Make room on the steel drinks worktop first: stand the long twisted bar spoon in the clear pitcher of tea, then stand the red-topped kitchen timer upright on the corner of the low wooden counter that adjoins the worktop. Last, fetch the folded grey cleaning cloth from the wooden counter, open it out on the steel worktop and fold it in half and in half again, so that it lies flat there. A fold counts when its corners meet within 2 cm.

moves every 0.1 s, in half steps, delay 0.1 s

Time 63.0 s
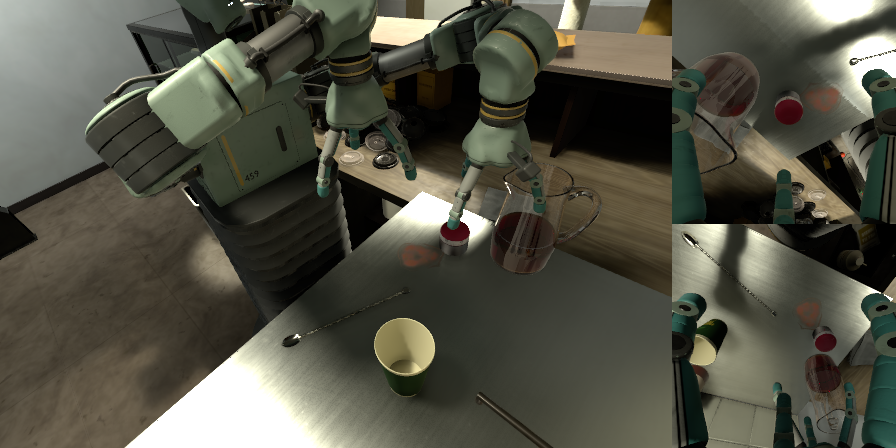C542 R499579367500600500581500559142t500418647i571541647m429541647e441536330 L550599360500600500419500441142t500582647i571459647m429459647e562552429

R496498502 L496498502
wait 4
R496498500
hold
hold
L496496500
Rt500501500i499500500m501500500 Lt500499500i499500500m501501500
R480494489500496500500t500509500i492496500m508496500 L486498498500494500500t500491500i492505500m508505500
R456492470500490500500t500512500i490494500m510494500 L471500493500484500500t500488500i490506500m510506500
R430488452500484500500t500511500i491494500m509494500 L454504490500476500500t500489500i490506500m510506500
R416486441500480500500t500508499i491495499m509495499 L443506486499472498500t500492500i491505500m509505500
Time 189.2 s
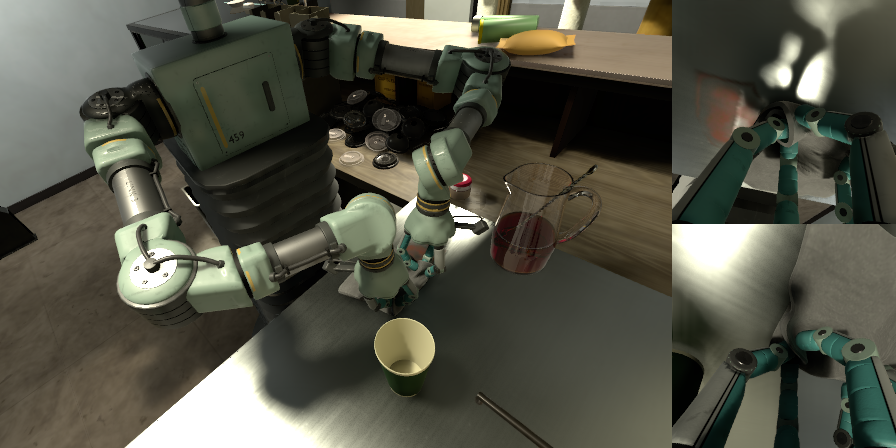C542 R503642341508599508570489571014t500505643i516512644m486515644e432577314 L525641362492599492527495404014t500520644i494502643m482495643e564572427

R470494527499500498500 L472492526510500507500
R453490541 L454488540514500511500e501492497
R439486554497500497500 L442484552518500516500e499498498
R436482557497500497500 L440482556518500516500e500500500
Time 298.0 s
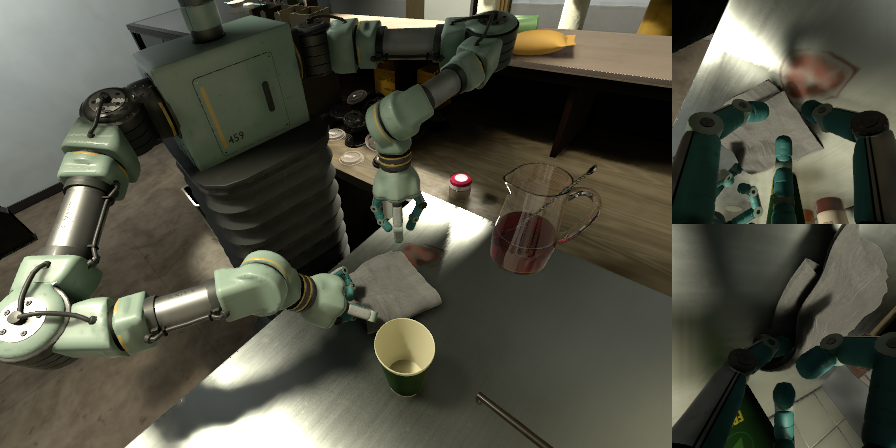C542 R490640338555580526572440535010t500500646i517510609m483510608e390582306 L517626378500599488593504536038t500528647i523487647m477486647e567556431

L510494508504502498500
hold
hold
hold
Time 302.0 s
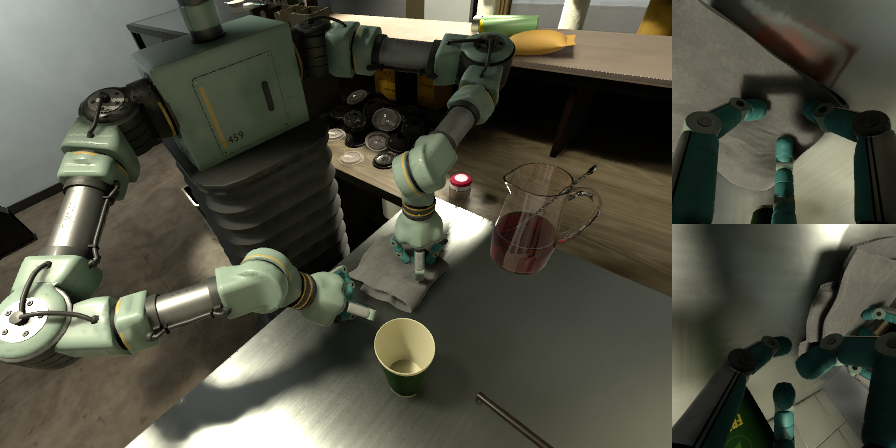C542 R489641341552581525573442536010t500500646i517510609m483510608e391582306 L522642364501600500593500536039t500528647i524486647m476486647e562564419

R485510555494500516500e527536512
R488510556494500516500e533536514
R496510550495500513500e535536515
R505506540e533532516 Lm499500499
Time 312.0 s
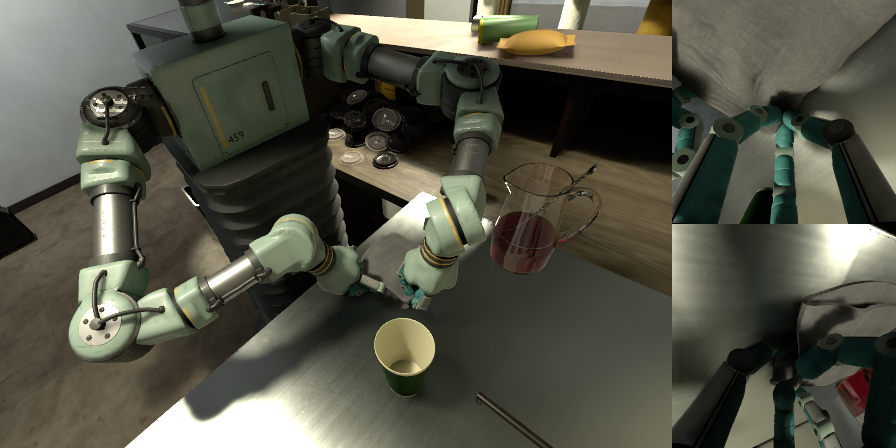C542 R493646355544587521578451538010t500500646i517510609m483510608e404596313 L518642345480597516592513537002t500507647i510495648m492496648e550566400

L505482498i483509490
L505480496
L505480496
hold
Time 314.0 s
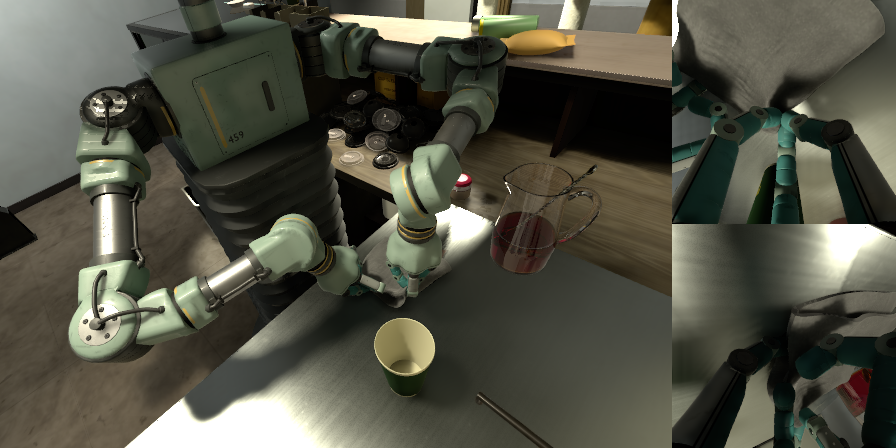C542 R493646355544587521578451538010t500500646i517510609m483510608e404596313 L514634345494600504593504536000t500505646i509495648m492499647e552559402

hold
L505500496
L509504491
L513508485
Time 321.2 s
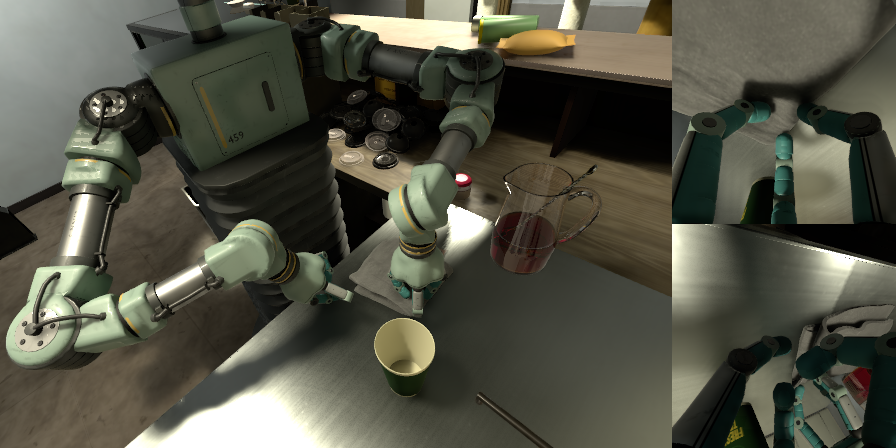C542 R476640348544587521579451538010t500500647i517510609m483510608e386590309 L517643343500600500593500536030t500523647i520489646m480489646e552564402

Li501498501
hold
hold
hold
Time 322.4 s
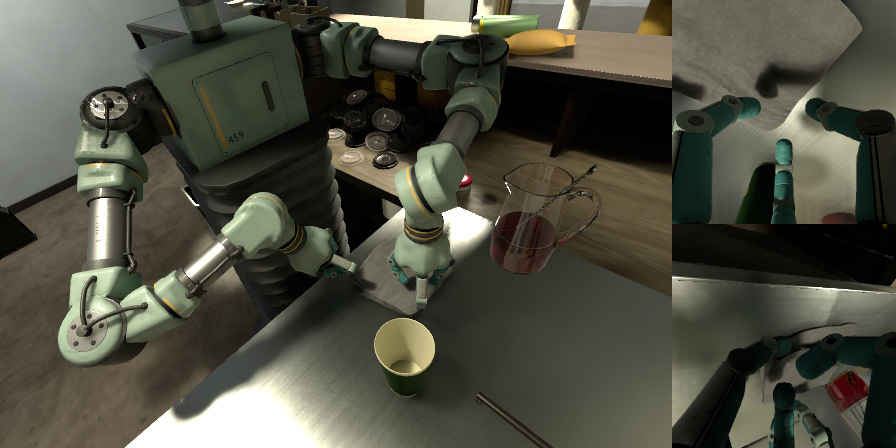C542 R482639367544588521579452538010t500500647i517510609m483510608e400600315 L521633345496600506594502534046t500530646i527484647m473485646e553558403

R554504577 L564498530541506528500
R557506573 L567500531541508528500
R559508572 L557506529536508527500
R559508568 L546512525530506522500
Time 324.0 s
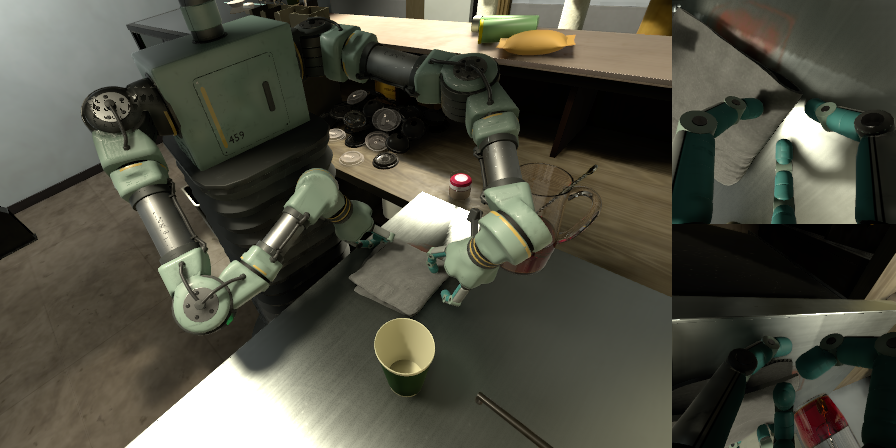C542 R502646388544587521579452538010t500500646i517510609m483510608e426611330 L535643353476590537594512531045t500530646i526485647m473485646e549565398

hold
hold
hold
R500498500 L494496505
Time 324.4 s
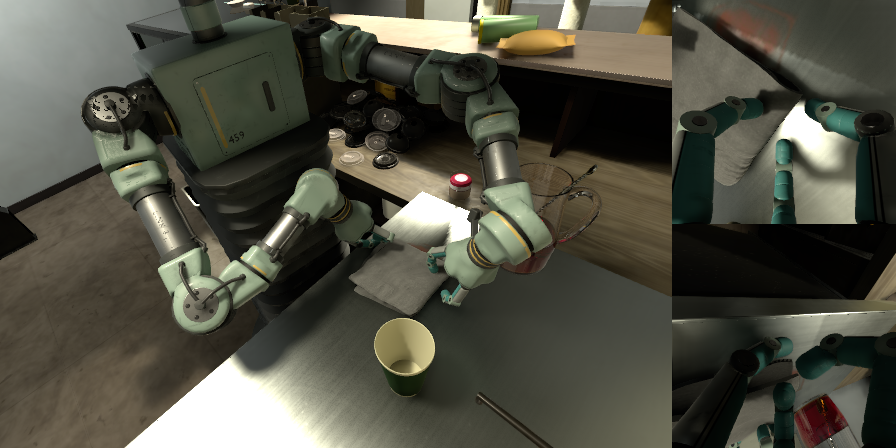C542 R502646388544587521579452538011t500501647i517510609m483510608e426611330 L535643353476590537594512531045t500530646i526485647m473485646e549565398

R501498497t500498501 L490496507
R505498496 L489496509
R506498495 L489498509
R506498495 L491498509
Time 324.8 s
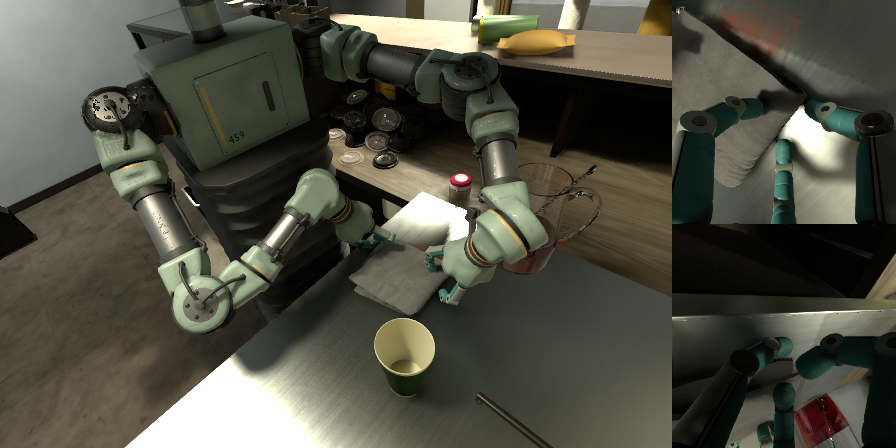C542 R502646388544588521579452538011t500501647i517510609m483510608e426611330 L534643354476590537594512531045t500530646i526485647m473485646e549564399

R506498495 L489498509
R505498496t500498500 L492498510
R505498496 L492498510
R503498497t500498500 L493498508
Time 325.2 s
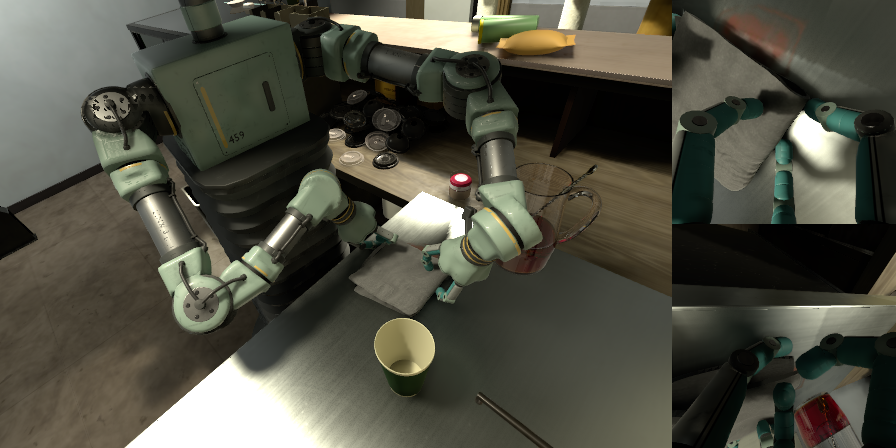C542 R503646387544588521579452538010t500500646i517510609m483510608e426610330 L533643355477590537594512531045t500530646i526485647m473485646e550564400

Rt500498501
hold
hold
R500498500 L495496504
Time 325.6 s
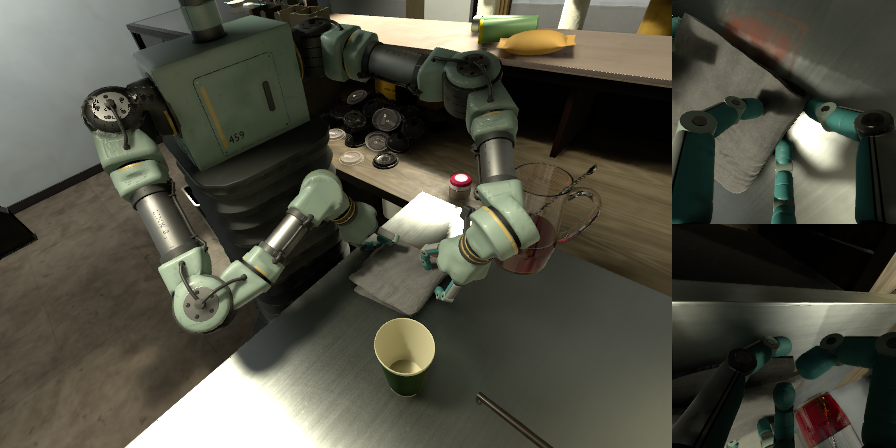C542 R504646386544587521579452538010t500500646i517510609m483510608e427610330 L532644356476590537594512531045t500530646i526485647m473485646e550564400

L494496505
R503498501
R503498503 L494498505
R505498502 L494498505
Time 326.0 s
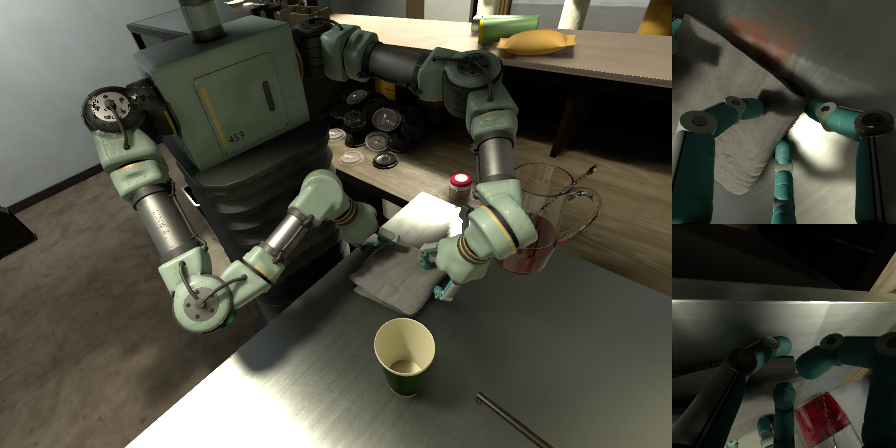C542 R504646386544588521579452538010t500500647i517510609m483510608e427610330 L532643356476590537594512531045t500530646i526485647m473485646e551564400

L494498507
R503496501t500499501 L494498507
R503496501 L494498507
R504496500 L494496505
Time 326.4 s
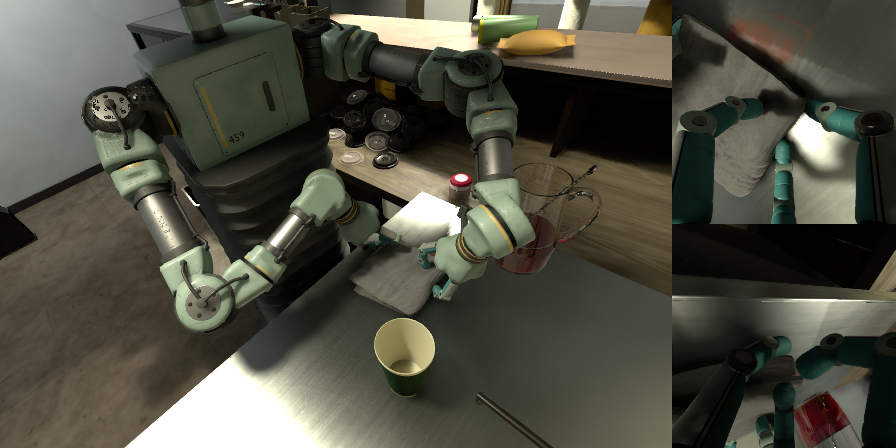C542 R505646386544588521579452538011t500499647i517510609m483510608e428610330 L531644357476590537594512531045t500530646i526485647m473485646e551564401

R504498500 L494496505
R503498501
Rt500501500
L496498502
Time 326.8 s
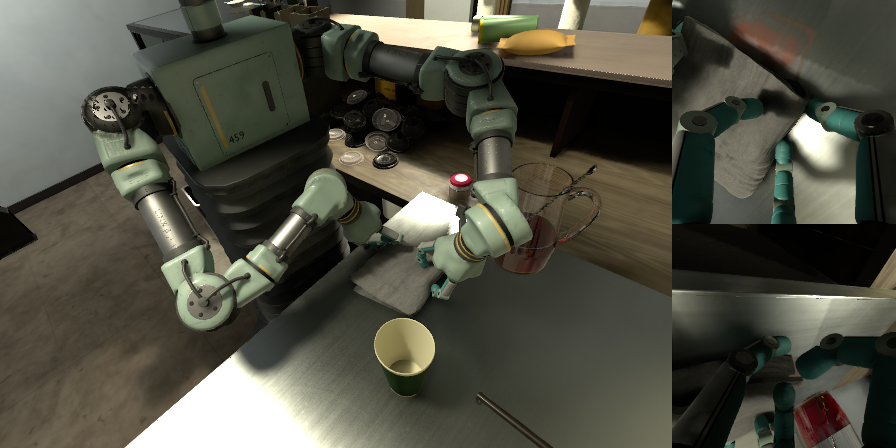C542 R506646386543588521579452538010t500499647i517510609m483510608e428610330 L531643357476590537594512531045t500530646i526485647m473485646e551564401

hold
hold
L500494500
L503488497
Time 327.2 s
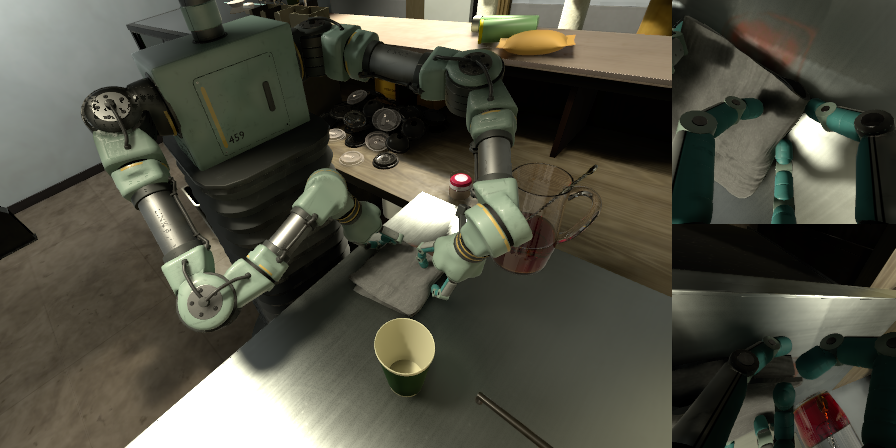C542 R506646386544588521579452538010t500500647i517510609m483510608e428610330 L531643357476590537594512531045t500530646i526485647m473485646e551564401

L506484493
L506484493
L506482493
L505478496
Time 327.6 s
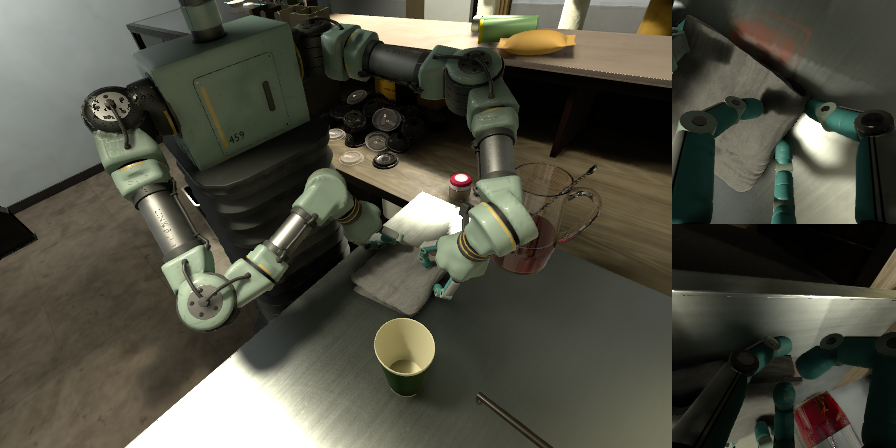C542 R506646386544588521579452538010t500500647i517510609m483510608e428610330 L532642356476590537594512531045t500530646i526485647m473485646e551563401

L504468500
L502460505
L499458513496504500500
L496460521490510502500
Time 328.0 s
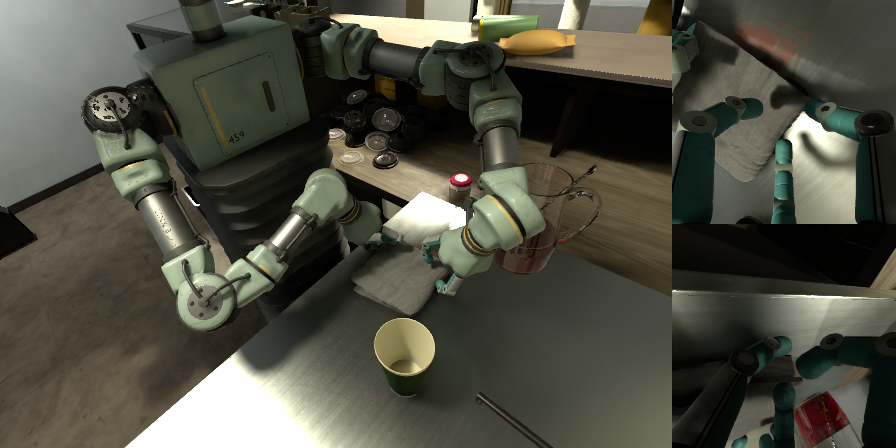C542 R506646386544588521579452538010t500500647i517510609m483510608e428610330 L533637356477590536594512531045t500530646i526485647m474485646e552560401

L494470527481520502500
L492478530473530503500
L490486531467536504500
L489490534465538505500
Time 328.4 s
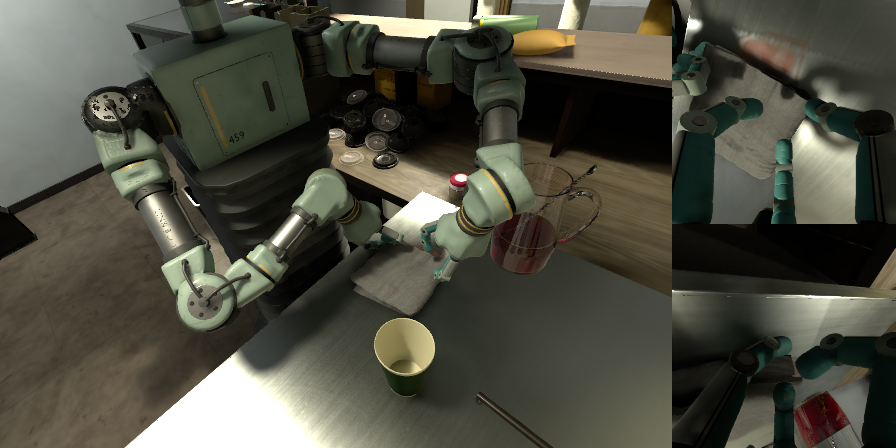C542 R506646386544588521579452538010t500500647i517510609m483510608e428610330 L532633360480594528597516516045t500530646i526485647m473485646e558557410

L490494535465538505500
L490494535466538507500
L490496535466538507500
L490496535465538505500
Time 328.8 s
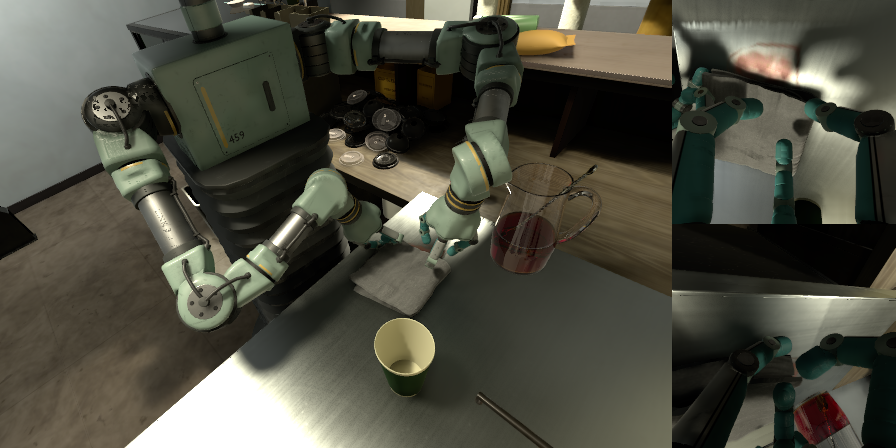C542 R506646386544588521579452538010t500500647i517510609m483510608e428610330 L531633365481597514598520492045t500530646i526485647m473485646e564557422

L490496537465538505500
L491496535467536504500
L492494526476526504500
L493496514
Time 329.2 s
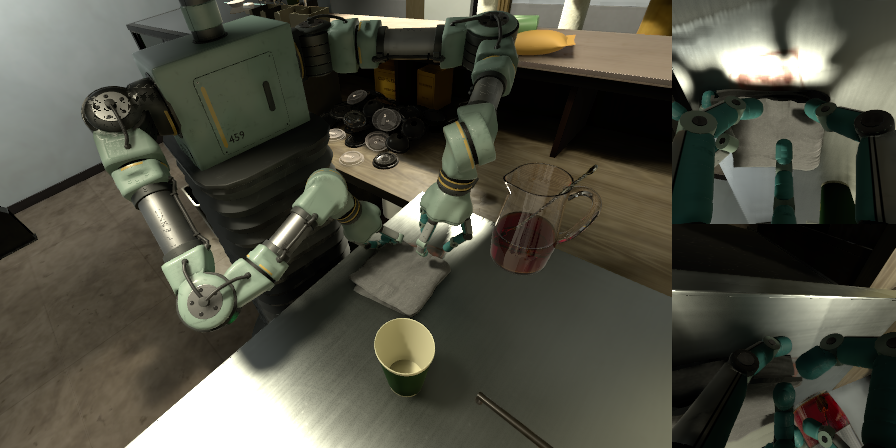C542 R506646387543588521579452538010t500500647i517510609m483510608e428610330 L530632370480598500593519470045t500530646i526485647m474485646e568558433

L495496504494506501500
hold
hold
hold
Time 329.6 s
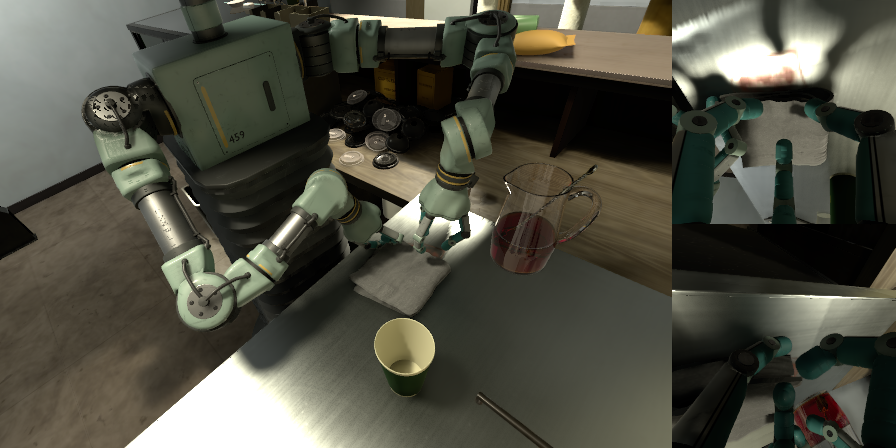C542 R506646386544588521579452538010t500500647i517510609m483510608e428610330 L530632370480598498592519467045t500530646i526485647m474485646e568558435

R496498502496498495500 L486504493500510489500
R496498502494498492500e497494493 L476512486500522480500
R496498502494498492500 L464518479499532470500
R497496497495498494500 L463520477500534467500
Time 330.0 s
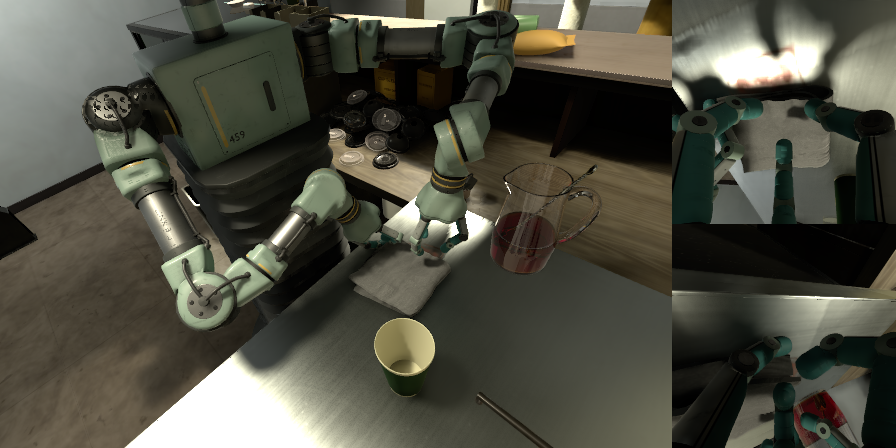C542 R506646387546587519577450540010t500500647i517510609m483510608e428609330 L528634369487599499590511459045t500530646i526485647m474485646e567557430

L469522479501528473500
R498496496498498496500 L478522486500520480500
R499498498498496496500 L487524495
R502498499498496496500e497492493 L494524501
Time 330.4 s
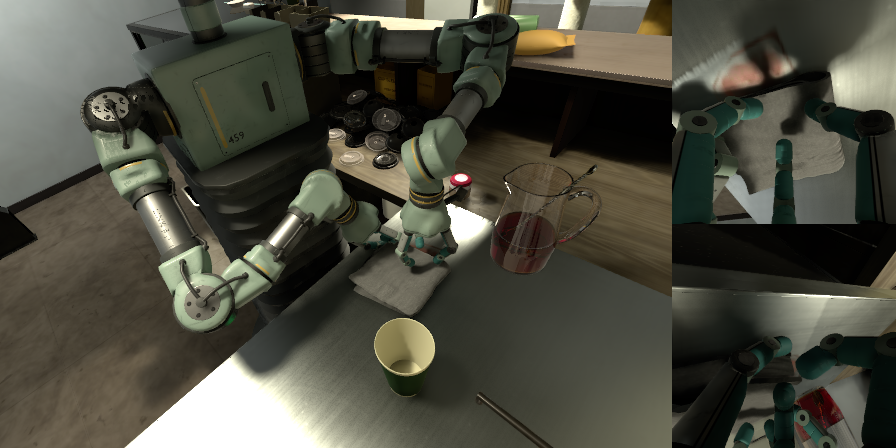C542 R506646386547586519576449541010t500500647i517510609m483510608e427609329 L524638366500600500585500447045t500530646i526485647m473485646e563557420

R500496500498496496500 L496524502
R499496498498498496500 L498522501
L496516500
R497498499
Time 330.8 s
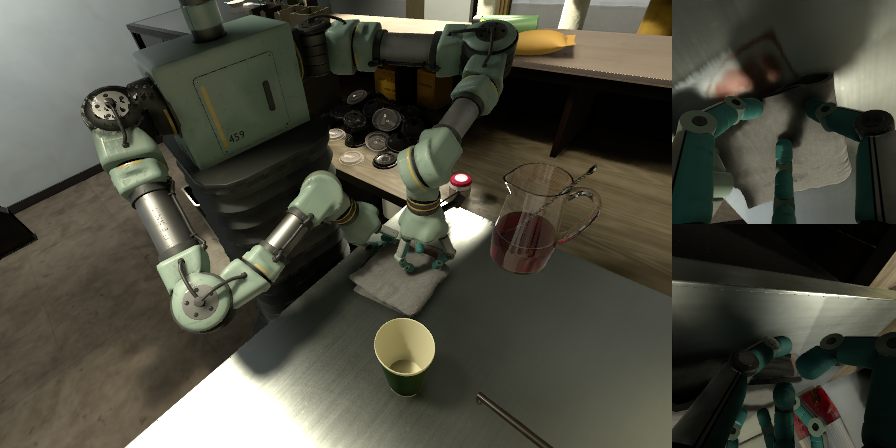C542 R507646386549585519574448543010t500500647i517510609m483510608e427608328 L524642366500600500585500447045t500530646i526485647m474485646e563559420

hold
hold
Lt500496500i497502500m503502500
L498500501i496502500
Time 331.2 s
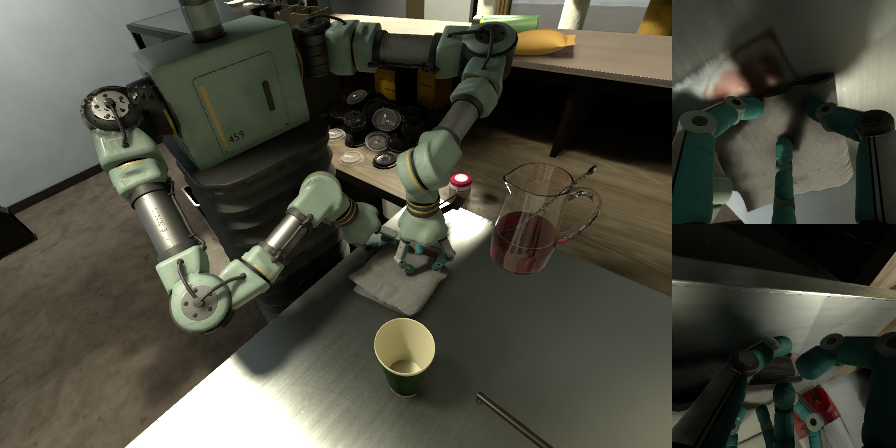C542 R507646386549585519574448543010t500500647i517510609m483510608e427608328 L524642366500600500585500447043t500530646i526485647m475485646e563560420

Lt500495500i496502500m503502500
Lt500495500i496502500m504502500
Lt500495500i496503500
Lt500495500i496503500m504502500
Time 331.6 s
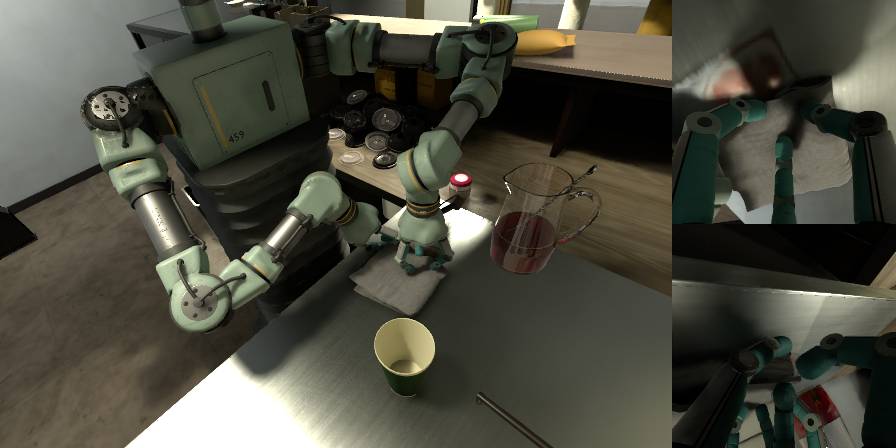C542 R507646385549585519574448543010t500500647i517510609m483510608e427608328 L524642366500600500585500447035t500525647i522487647m477487646e563560420

Lt500495500i495503500m504502500
Lt500494500i495503500m504503500
Lt500494500i495503500m504503500
Lt500493499i494503499m505503499
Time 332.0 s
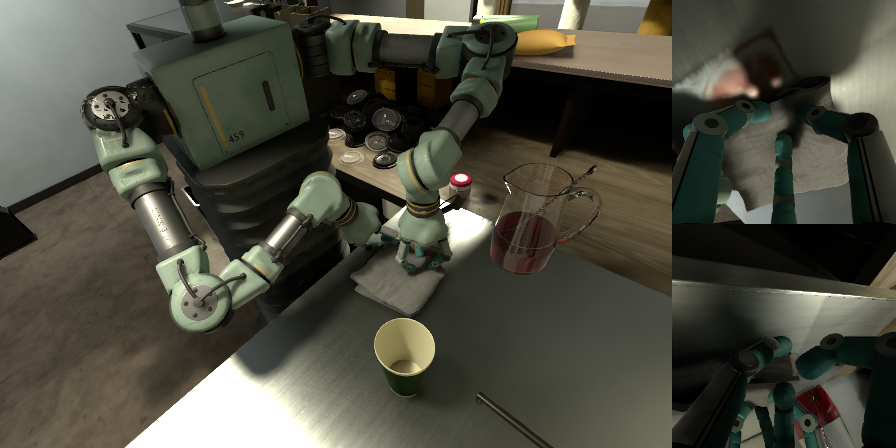C542 R507646386549585519574448543010t500500647i517510609m483510608e427608328 L524642366500600500585500447028t500521648i519489648m479488647e563560420

Lt500493499i494504499m505503499
Lt500492499i494504499m506504499
Lt500498499i494504499
Li494504499m505503500
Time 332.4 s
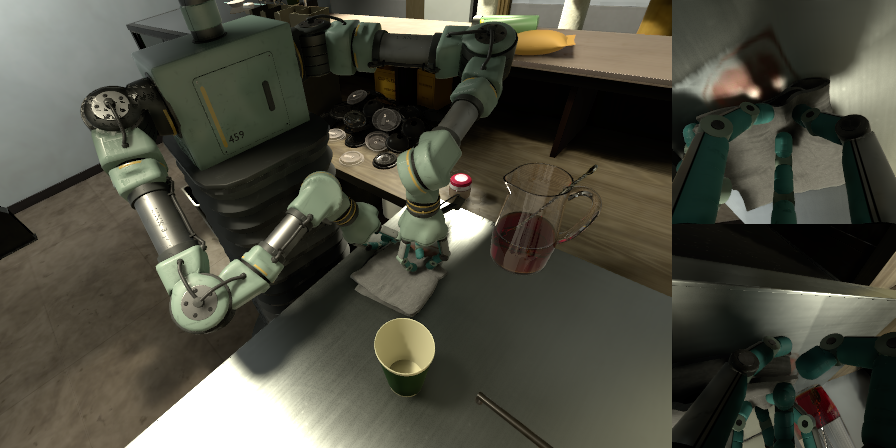C542 R507646386549585519574448543010t500500647i517510609m483510608e427608328 L524642366500600500585500447021t500517648i516491648m483490647e563560420

Li493505499m505503500
Li493504498m505503499
Li493504498m506504499
Li492504498m506504499
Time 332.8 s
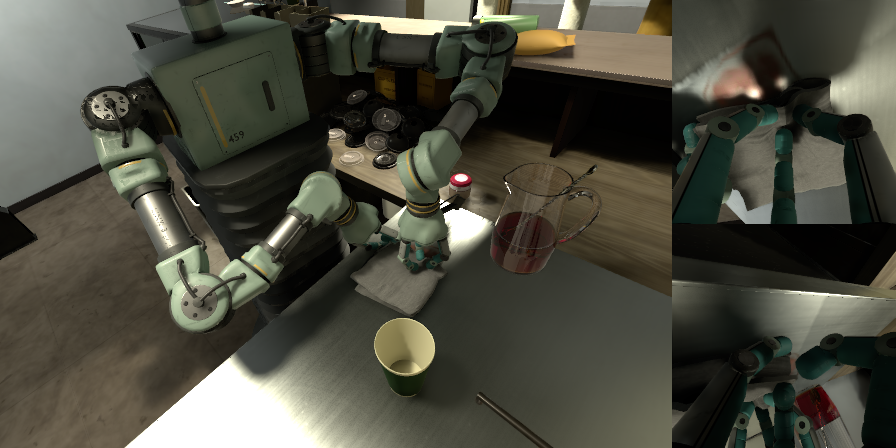C542 R506646386549585519574448543010t500500647i517510609m483510608e427608328 L524642366500600500585500447016t500518647i512493648m486492647e563560420

Lm506503499
Li497502498m506503499
Li498501498m507504499
Lt500494498i491505495m508504496
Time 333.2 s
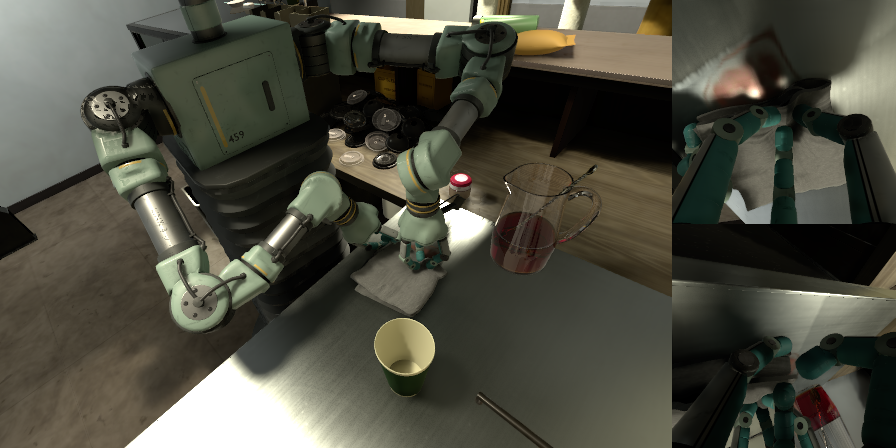C542 R507646386549585519574448543010t500500647i517510609m483510608e427608328 L524642366500600500585500447012t500518647i510494648m489493648e563560420

Lt500484492i478512486m520511486
Lt500475485i468518474m530517474
Lt500474484i466519471m532518471
hold
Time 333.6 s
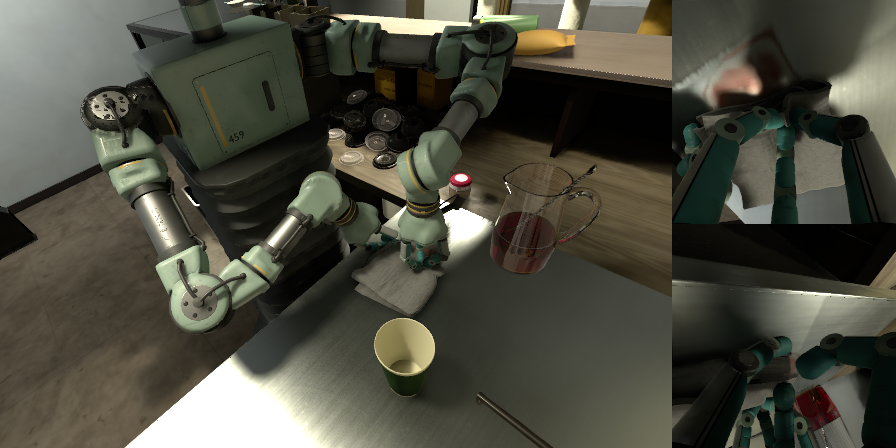C542 R507646385549585519574448543010t500500647i517510609m483510608e427608328 L524642366500600500585500447004t500513645i507497645m491497646e563560420

Li468517473m531516473
hold
hold
hold
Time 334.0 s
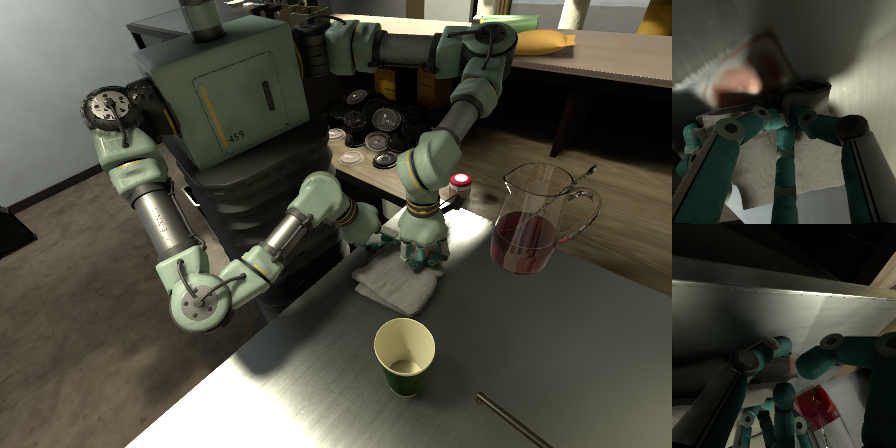C542 R506646385549585519574448543010t500500647i517510609m483510608e427608328 L524642366500600500585500447004t500513645i507497645m491497646e563560420

hold
hold
hold
hold
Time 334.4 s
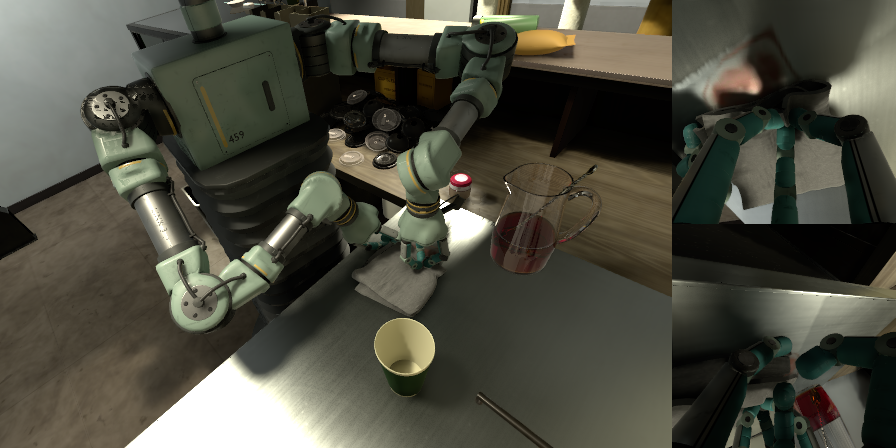C542 R507646385549585519574448543010t500500647i517510609m483510608e427608328 L524642366500600500585500447004t500513645i507497645m491497646e563560420

hold
hold
hold
hold
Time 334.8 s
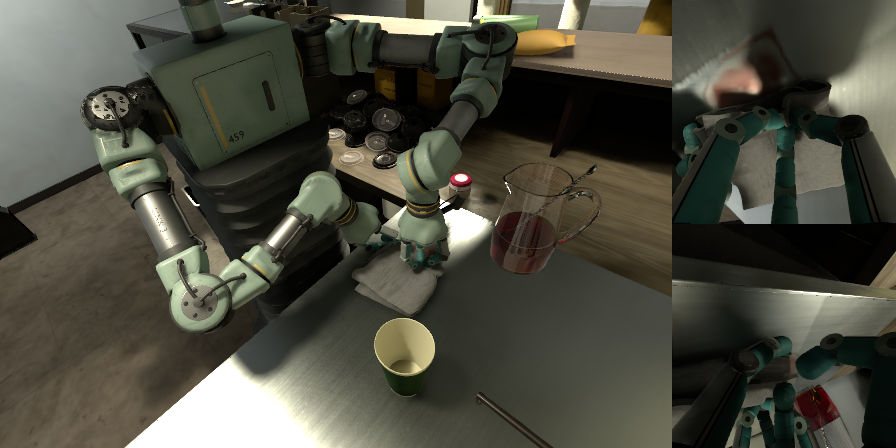C542 R507646386549585519574448543010t500500647i517510609m483510608e427608328 L524642366500600500585500447004t500513645i507497645m491497646e563560420

hold
hold
hold
L499494503
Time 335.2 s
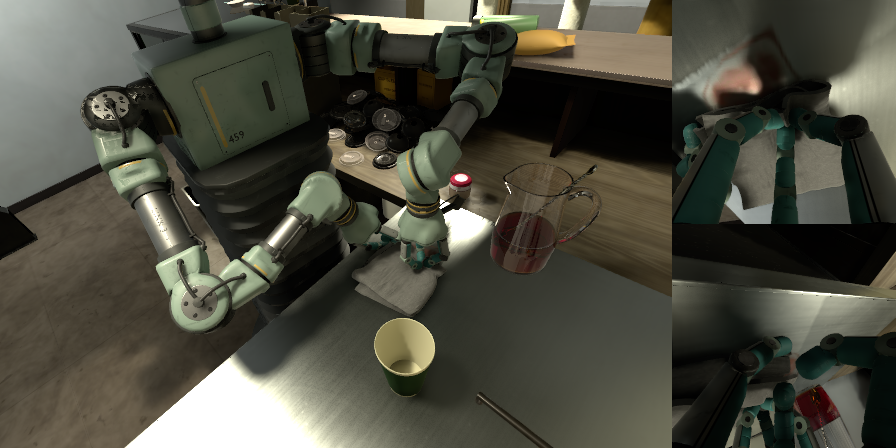C542 R507646386549585519574448543010t500500647i517510609m483510608e427608328 L524642366500600500585500447004t500513645i507497645m491497646e563560420

L499488503
L498484501
L496482502
L496482502
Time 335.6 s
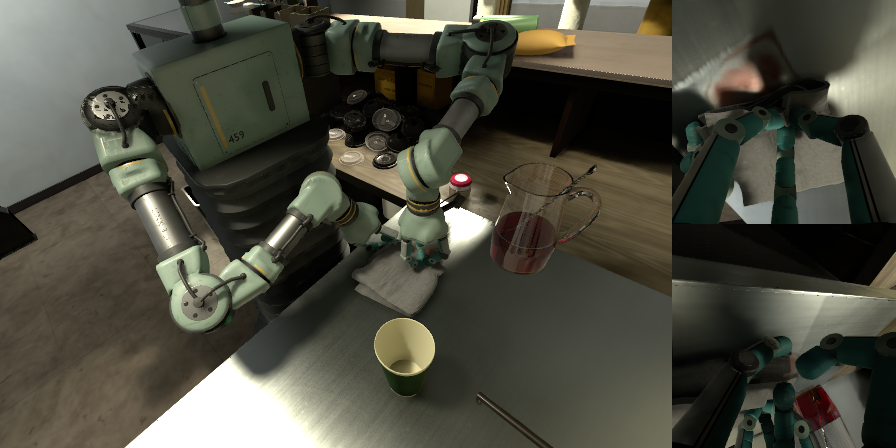C542 R507646385549585519574448543010t500500647i517510609m483510608e427608328 L524641366500600500585500447003t500513645i507497645m491497646e563559420

L496480502
hold
hold
hold
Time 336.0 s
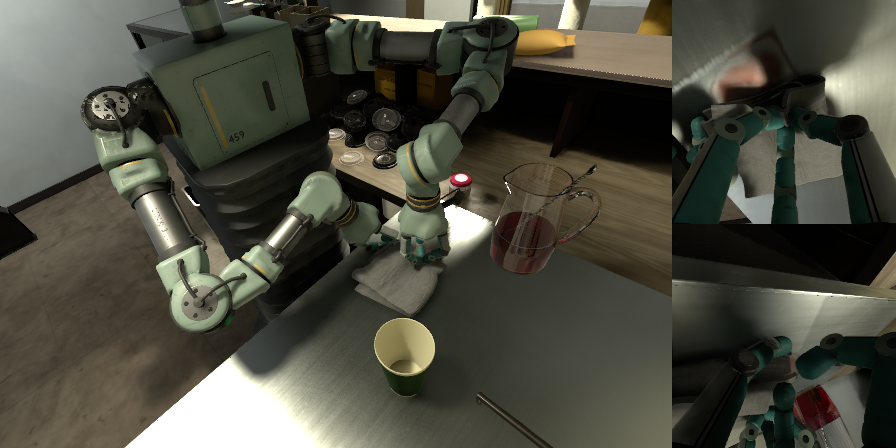C542 R507646386549585519574448543010t500500647i517510609m483510608e427608328 L524639366500600500585500447003t500513645i507497645m491497646e563557420

hold
L496498502501500502500
L493500503502500504500
L490502502504500505500
